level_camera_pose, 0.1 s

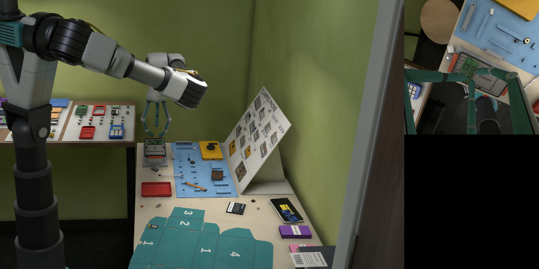R -148 793 1843, 1 100 2, 3 2 -100, 23, tips 0 -19 167, 15 9 199, -15 9 199. Base. Camera 1677, 2 39 92, 100 -4 0
R463698711501600502503502400023t500500500i500500500m500500500 B500500500

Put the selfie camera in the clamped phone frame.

R467697708502600509486509401024
